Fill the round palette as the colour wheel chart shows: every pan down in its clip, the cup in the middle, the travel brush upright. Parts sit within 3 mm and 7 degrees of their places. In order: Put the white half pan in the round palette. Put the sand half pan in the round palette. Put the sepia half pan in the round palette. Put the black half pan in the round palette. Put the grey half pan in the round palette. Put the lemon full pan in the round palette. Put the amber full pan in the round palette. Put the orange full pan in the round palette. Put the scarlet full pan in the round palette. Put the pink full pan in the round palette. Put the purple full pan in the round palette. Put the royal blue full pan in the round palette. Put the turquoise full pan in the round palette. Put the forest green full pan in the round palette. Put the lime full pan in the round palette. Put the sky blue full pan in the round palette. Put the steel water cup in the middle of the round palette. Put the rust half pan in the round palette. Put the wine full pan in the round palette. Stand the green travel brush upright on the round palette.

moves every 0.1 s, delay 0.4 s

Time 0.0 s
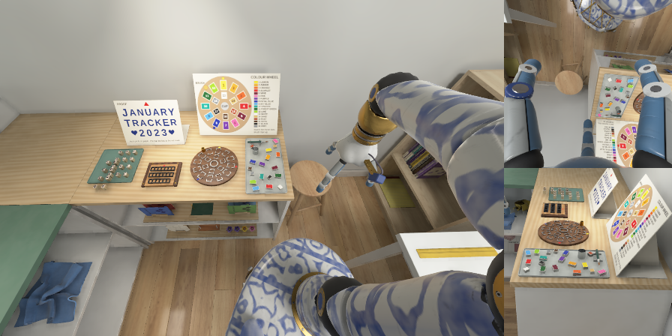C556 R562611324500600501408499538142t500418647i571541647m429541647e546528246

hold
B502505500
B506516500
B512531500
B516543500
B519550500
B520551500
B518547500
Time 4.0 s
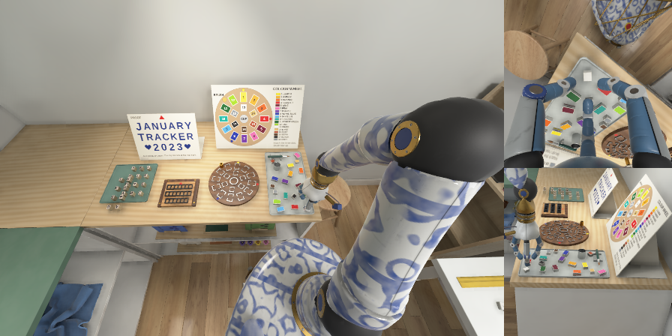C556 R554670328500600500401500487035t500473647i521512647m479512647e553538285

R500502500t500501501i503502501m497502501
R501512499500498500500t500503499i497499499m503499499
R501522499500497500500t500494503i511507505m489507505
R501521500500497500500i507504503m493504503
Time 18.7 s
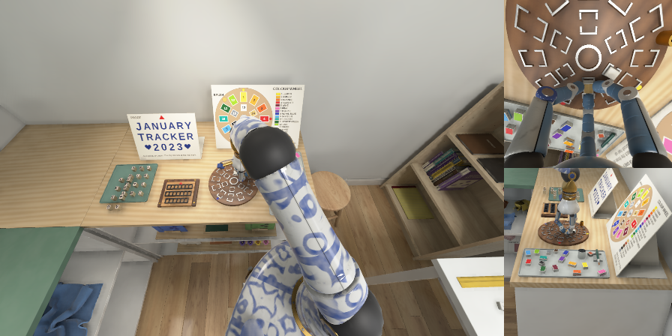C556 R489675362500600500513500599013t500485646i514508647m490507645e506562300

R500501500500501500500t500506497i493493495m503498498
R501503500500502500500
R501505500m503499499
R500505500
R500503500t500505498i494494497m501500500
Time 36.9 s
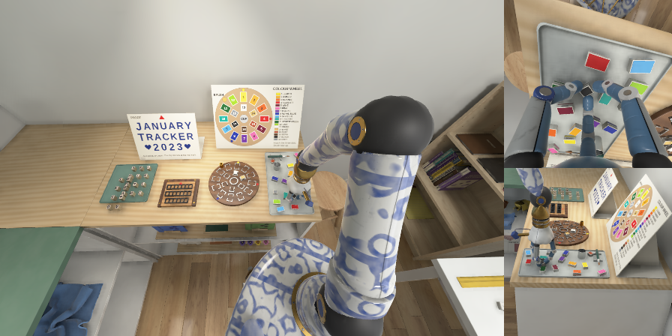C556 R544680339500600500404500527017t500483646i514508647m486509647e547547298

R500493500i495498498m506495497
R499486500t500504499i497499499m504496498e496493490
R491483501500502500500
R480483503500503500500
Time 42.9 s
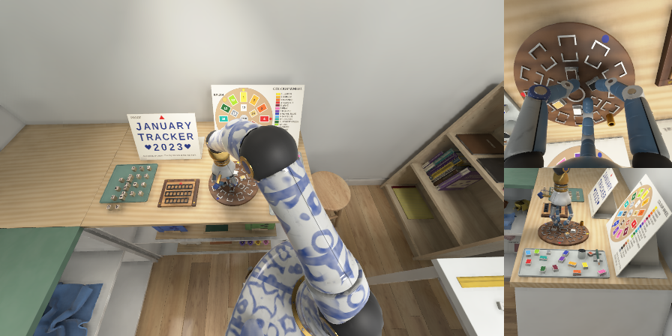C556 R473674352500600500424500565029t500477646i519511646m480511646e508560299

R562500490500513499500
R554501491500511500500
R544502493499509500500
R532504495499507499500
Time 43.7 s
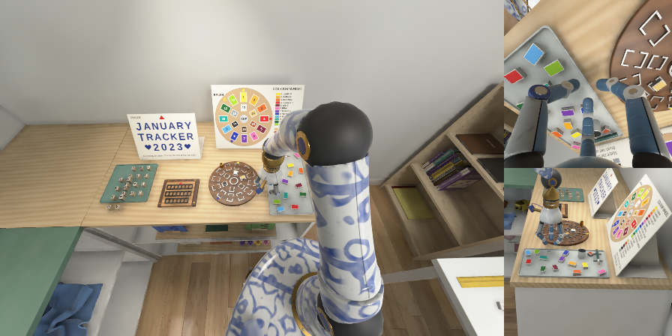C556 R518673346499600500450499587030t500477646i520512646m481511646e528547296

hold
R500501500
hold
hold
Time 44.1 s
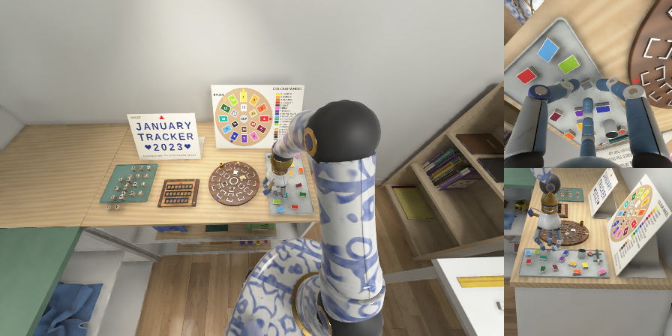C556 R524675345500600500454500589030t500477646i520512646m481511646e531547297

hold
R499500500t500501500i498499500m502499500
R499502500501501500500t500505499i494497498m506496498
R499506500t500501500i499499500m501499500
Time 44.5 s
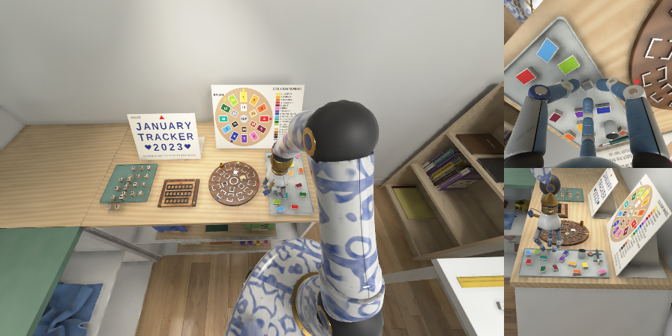C556 R524676345500600499454501589030t500477646i520512646m481511646e530548297

R499508500t500504499i495497498m505497498
R500508500t500499501i502501501m498501501
R500506500
hold
Rt500499500
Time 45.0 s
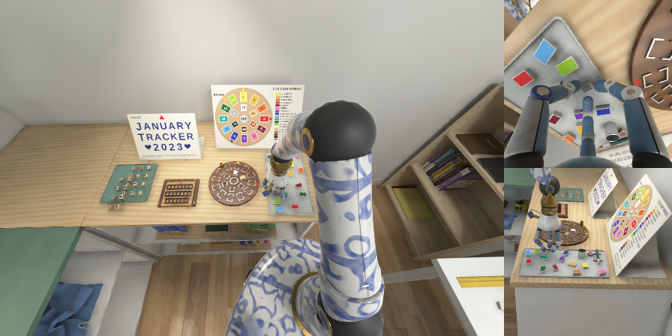C556 R523678345500600500455500589023t500480646i517510646m484509646e530548298

hold
hold
Rt500505500i496498500m504498500
hold
Rt500505500i496498500m504498500
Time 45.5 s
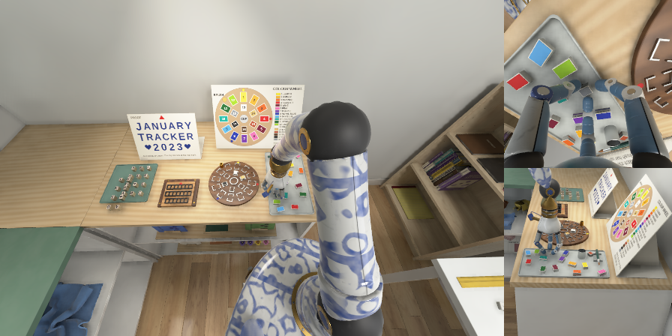C556 R523680345500600500455500589026t500479647i518511646m482510646e530550299

Ri496498500m504497500
Rt500499500i496498500m500499500
Rt500504498i497498498m504497497
Rt500508496i494496496m508495495
Ri494496496m509494495
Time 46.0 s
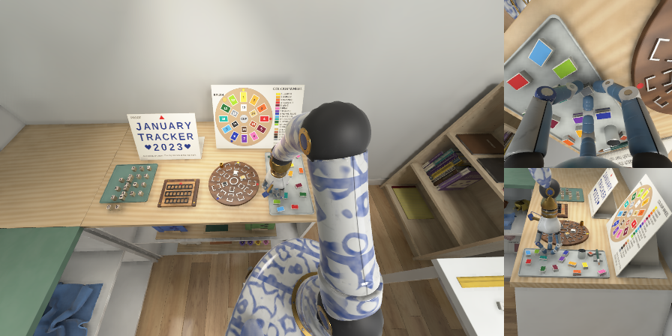C556 R523680345500600500455500589018t500483647i515509646m485509647e530550299

R500496500t500506498i496498498m506495497
R500490500t500505499i498499499m504496498
R495484502500502500500t500505498
R486481505499506500500i498498499
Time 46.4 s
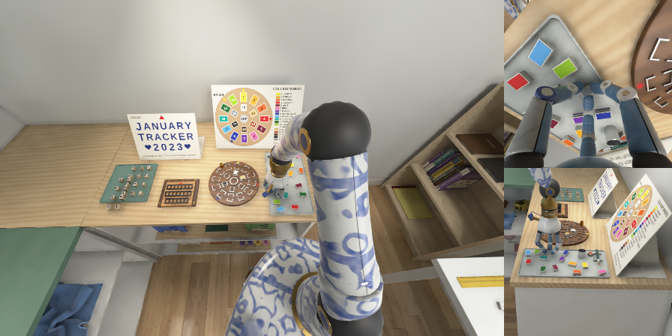C556 R523680345500600500455500589014t500484646i511507645m487509646e530550299

R473483510500510500500e482499492
R460489515500514500500
R449495519500517500500i497498498m505495497
R442498522500519500500t500506498i496497498m506494497
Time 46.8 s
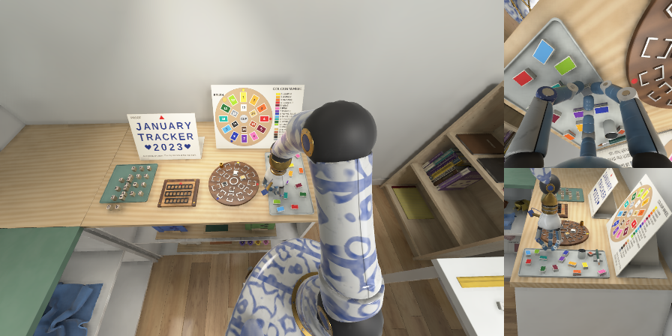C556 R522675345500600500457500590014t500484647i511507645m487509646e530548297

R439500523500519500500t500506497i495497497m507493496
R438500523501519500500t500507497
R443501521501518500500
R450502518501515501500i496497498
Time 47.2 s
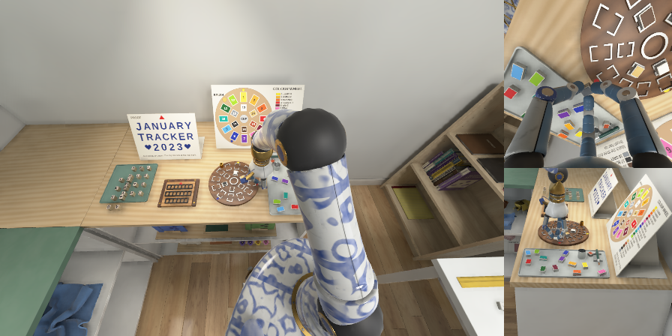C556 R504671352500600500477500597014t500484646i511507645m487509646e520550295

R462504514501511501500
R474505511501508501500
R485506507501505501500
R494506503
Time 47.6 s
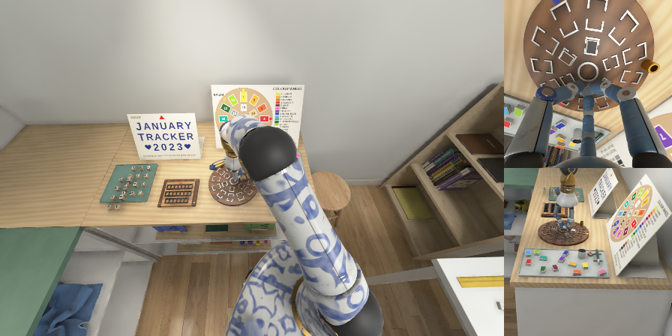C556 R479671360501600499503501600013t500485646i511507645m487509646e506561298

R499505500t500505497i499499499m505495497
R501504500
R500503500500500500500
R500502500t500505498m504495497
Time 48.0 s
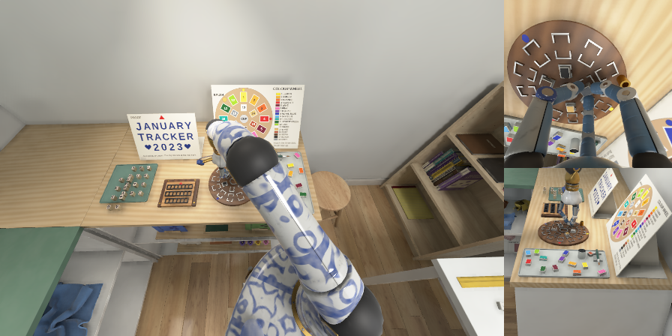C556 R469673364500600500513500599013t500485646i511507645m487509646e500569300

R500501500
R501501500
R500501500
R500501500
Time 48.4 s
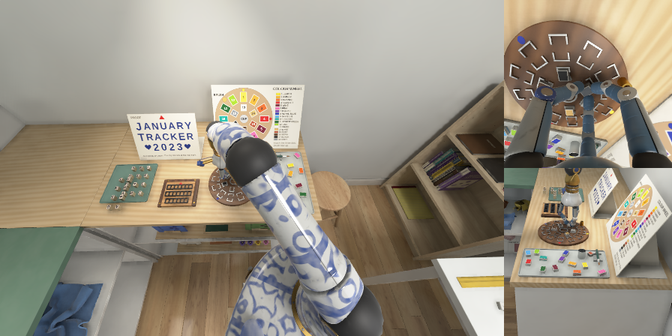C556 R469675364500600500513500599014t500484646i512507645m487509646e499570301

hold
hold
hold
R500501500500503500500
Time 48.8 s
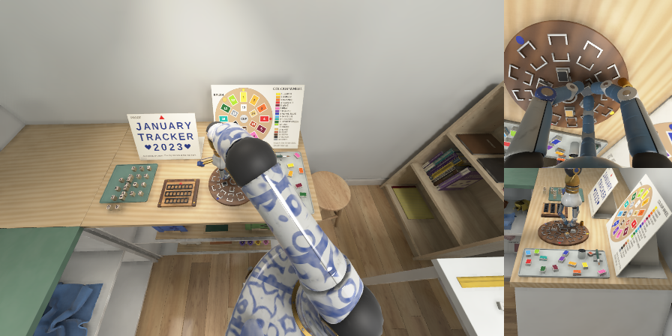C556 R469675364500600500513500599014t500484646i512507645m487509646e499570301

R500501499500506500500
R500501499
R500501499
R500503500
R500505500
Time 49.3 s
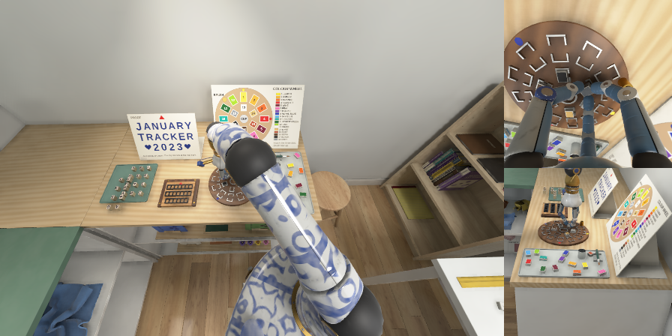C556 R469676364500600500516500599014t500484646i512507645m487509646e499571301

hold
hold
R500501500t500506498i498499500m505494498
hold
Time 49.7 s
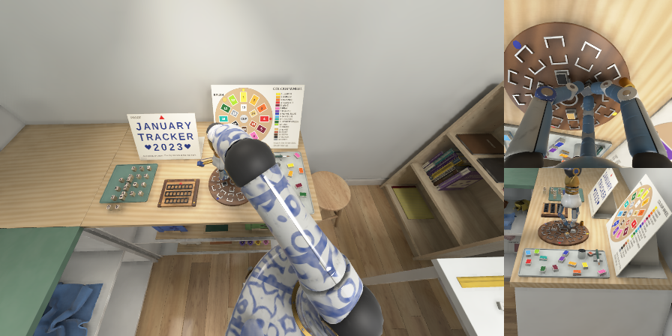C556 R469677364500600500519500598014t500484646i512507645m487509646e499571301

hold
Rt500507497i497498499m505493497
Ri496498498m506493496
Rt501508496m507493496
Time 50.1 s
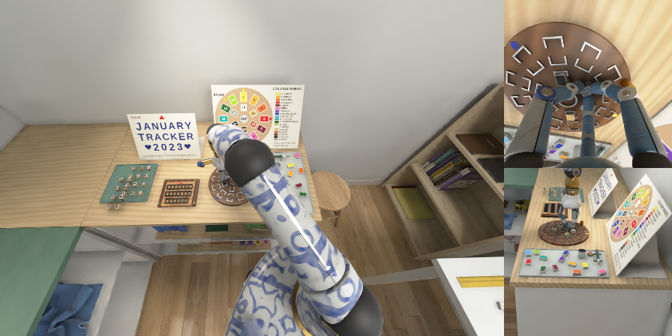C556 R469677364500600500519500598014t500484646i512507645m487509646e498572302

Rt500506497i497498498m505495497
Rt500502499i499500500m502498499
Rt500499500i501500500m499500500
Rt500499500i502501500m499501500
R500500500t500498500i502501500m498501500
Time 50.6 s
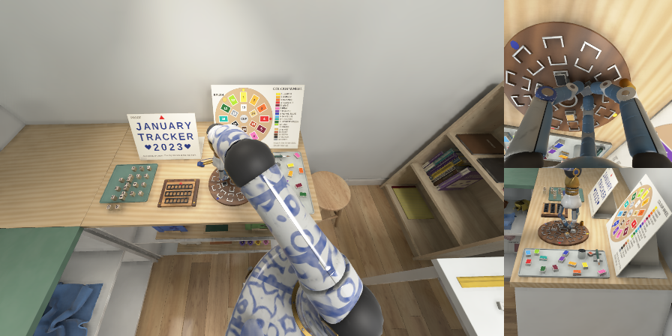C556 R469677364500600500519500598013t500484646i511507645m487508646e498572302

R500499500t500498500i502502500m497502500
R500497500t500495500i505503501m494503501
R500493500i506503501m494503501
R502488500i505503501m497501501
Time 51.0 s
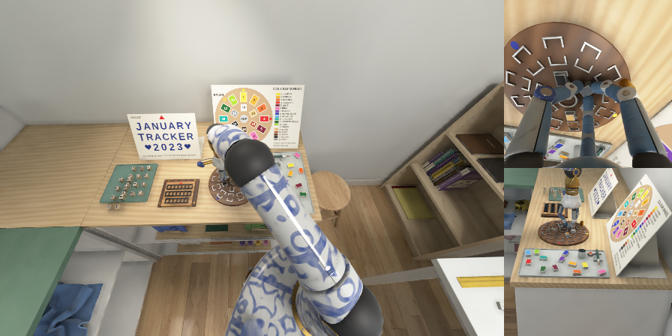C556 R469677364500600500519500598016t500483647i512507645m486509646e498572302

R511486502500501500500
R523486504
R536490507500502500500e514487501
R546495509500502500500e518489504
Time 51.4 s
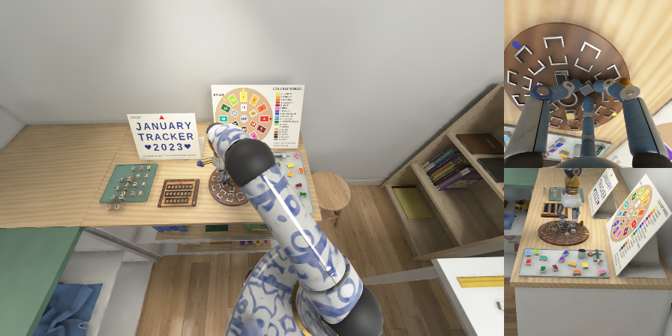C556 R469676364500600500519500598026t500478647i517510646m482511646e499571301

R554498511499503500500e522491508
R559499512499503500500
R561500512500503500500
R561500512500503500500
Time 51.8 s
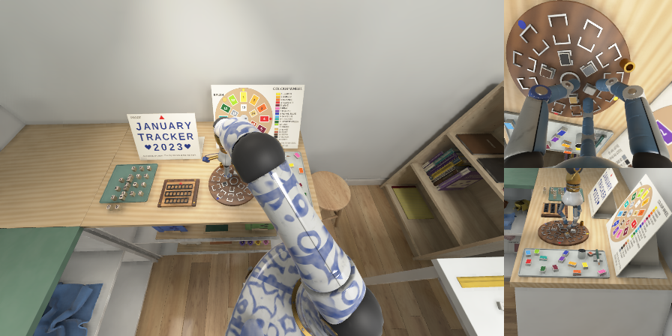C556 R477671366500600500520500598029t500477647i519511647m481512647e503566301

R561499512500503499500
R561500513500502499500
R561500512500502500500
R560500512500503500500
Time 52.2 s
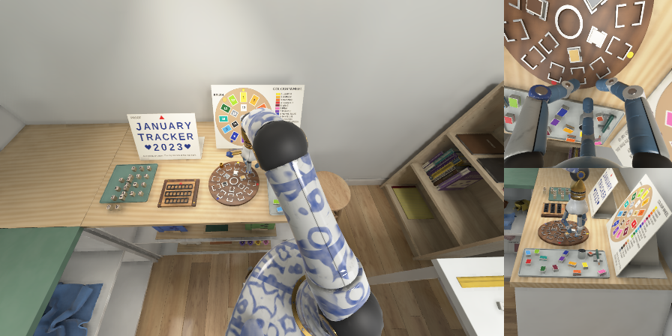C556 R501671371499600500524500597029t500477647i519511647m481511647e513562304

R552503510500503499500
R542507508500502499500
R528510505
R517511504500501500500
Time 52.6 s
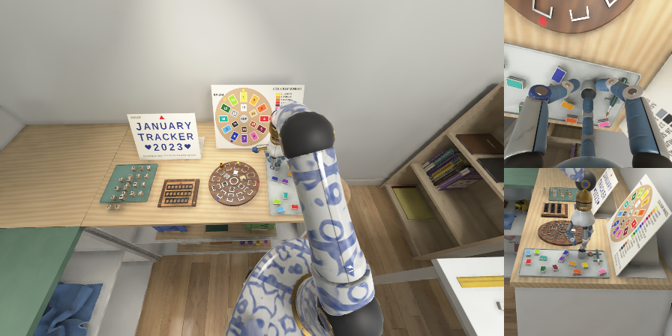C556 R526671376499600500527500596029t500477647i519511647m481511647e526562309

R508508502
R502504500
R500502499
hold
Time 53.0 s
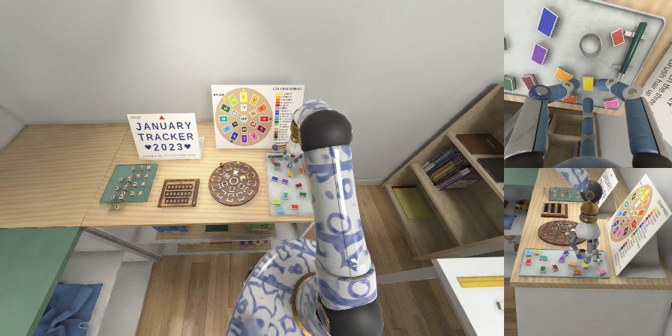C556 R544673380500600500530500595029t500477647i519511647m481511647e534565314

R500501500
hold
hold
hold
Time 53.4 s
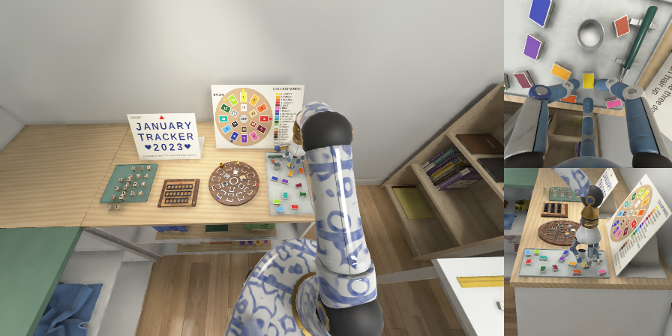C556 R547676381500600500531500595029t500477647i519511647m481511647e535566315

R500504500501501500500
R499509500
R499510500500501500500
R500507500
hold
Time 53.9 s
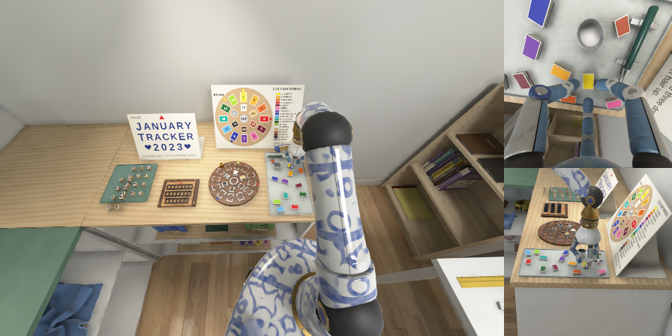C556 R547676381500600500531500595029t500477647i519511647m481511647e535566315

hold
hold
Rt500505500i496497500m504497500
hold
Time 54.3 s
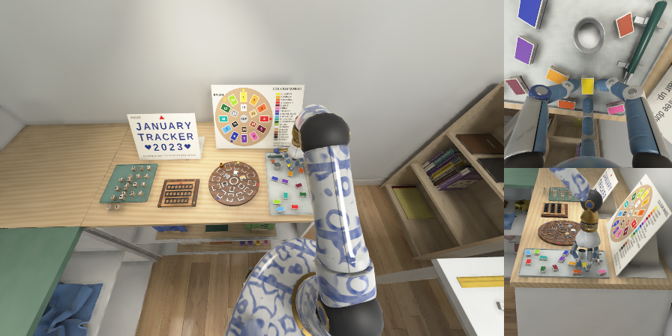C556 R546680381500600500532500595029t500477647i519511647m481511647e535568316

Rt500505500i495497500m505497500
Rt500502499i498499499m502499499
Rt500504498i494497497m505497497
Rt500507497i491494495m508496496
R500496500i492494496
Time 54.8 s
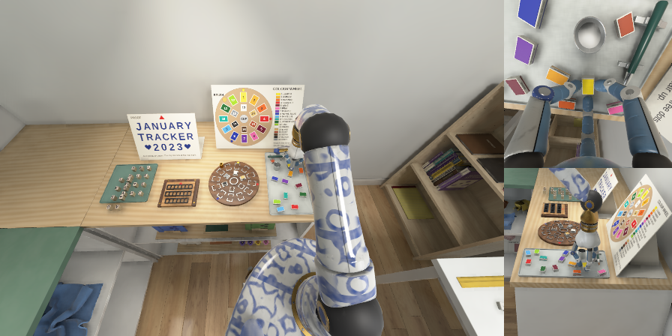C556 R546680381500600500532500595022t500481647i517510647m484509647e535568316

R500490500i494494497m505498498
R495483500500496500500t500504498i495495498m503498499
R487479500500490500500
R474481499500483500500i495495497
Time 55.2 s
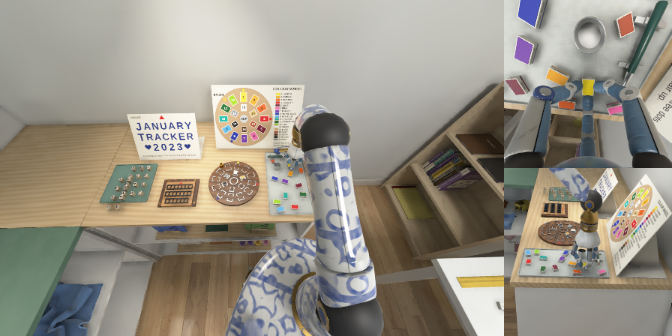C556 R546680381500600500532500595017t500482646i515510646m487507645e535568316

R462487499500477500500
R450493499499472500500e480499495
R442497500499469500500
R439500499500468500500t500506498i494494497m504498498
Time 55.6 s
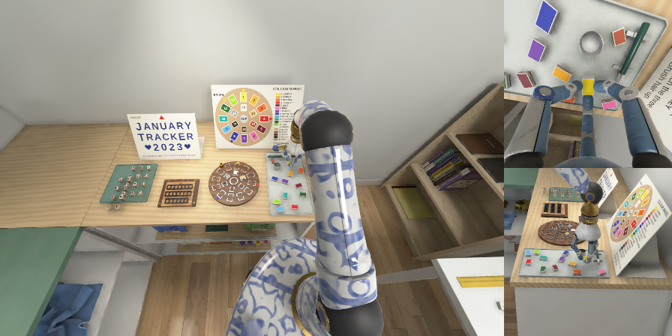C556 R543672381500600500523500597018t500482646i515509647m487507646e535565314

R438500499500469501500t500507497i493494496m505497497
R437500499500468501500t500506498i494494497m504498498
R438500499500468500500t500507497i493493496m505497497
R444501499500471500500
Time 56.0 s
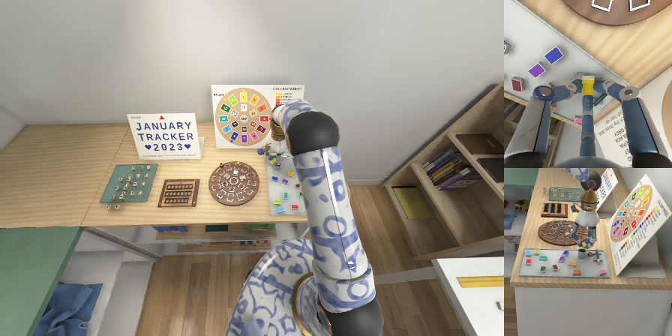C556 R522670380500600500483500598017t500482646i515509646m487507645e528564311

R451502499500475501500
R463505500500480501500t500506498i494494497m503498499
R474506500501486501500t500505498i496495497m502499499
R485507500501492500500
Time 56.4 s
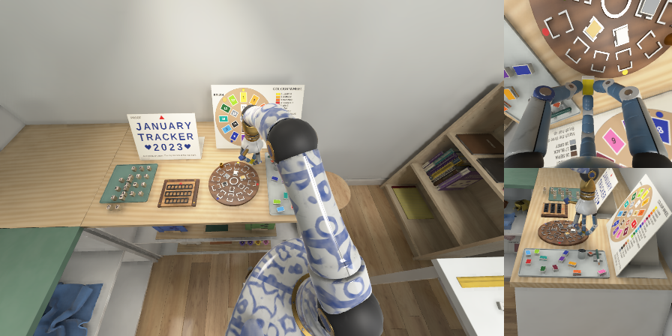C556 R496670379501600500440500580017t500482646i515509646m488507645e519568311

R494507500
R499506500
R500504500500500501500
R501503500
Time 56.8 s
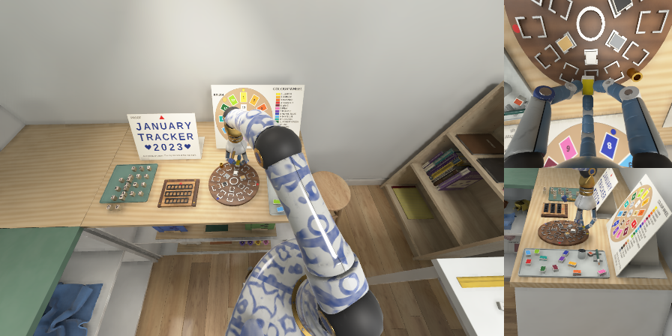C556 R481672379500600500422500563017t500482646i515509646m487507645e513574312

R501502500
hold
R500501499
hold
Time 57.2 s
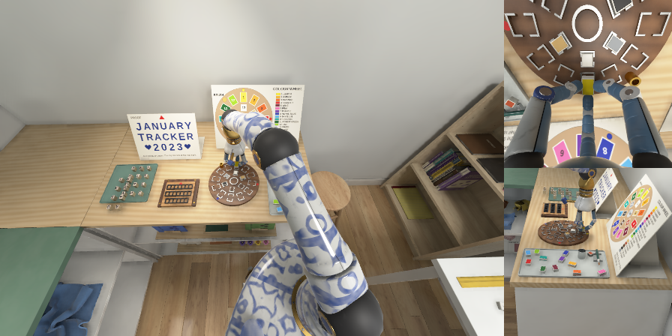C556 R480675379500600500421500561018t500482646i516509646m488507645e512576313

R500501500
hold
hold
hold
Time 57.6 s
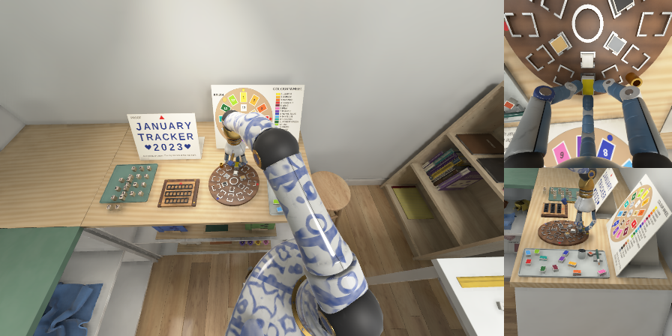C556 R481675379500600500421500561018t500482646i516509646m488507645e512576313

R501501501m501498500
R501503502
R501505501
R500505500
R500503500
hold
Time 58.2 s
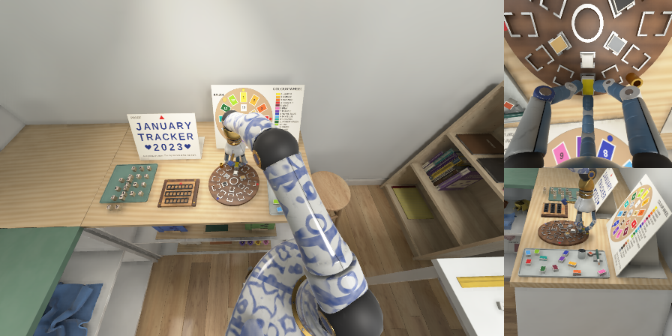C556 R481676379500600500421500561018t500482646i516509646m487507645e512576313

R500501500
hold
Rt500506497i496495498m502498498
Rt500507497i495494498m504498498
